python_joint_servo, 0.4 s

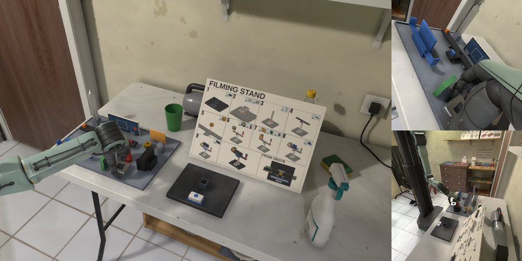R joints 31 4 95 34 -85 -67, 515 -117 31, 0 0 -100, 79 61 0, 45, tips 20 20 148, 30 77 149, 8 91 150, -13 49 75. Torso joints 673. Camera -86 -783 862, 68 39 -62, 51 -86 2
arm.servo_j([0.535, 0.064, 1.664, 0.595, -1.478, -1.173])
arm.gripper.move(0.045)
arm.move_thumb(0.020, 0.020, 0.148)
arm.move_index(0.030, 0.077, 0.149)
arm.move_middle(0.008, 0.091, 0.150)
arm.move_ring(-0.013, 0.049, 0.075)
torso.move(0.673)

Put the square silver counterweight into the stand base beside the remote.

arm.servo_j([0.539, 0.085, 1.800, 0.595, -1.610, -1.090])
arm.gripper.move(0.027)
arm.move_thumb(0.020, 0.045, 0.144)
arm.move_index(0.029, 0.069, 0.146)
arm.move_middle(0.008, 0.072, 0.145)
arm.move_ring(-0.013, 0.050, 0.070)
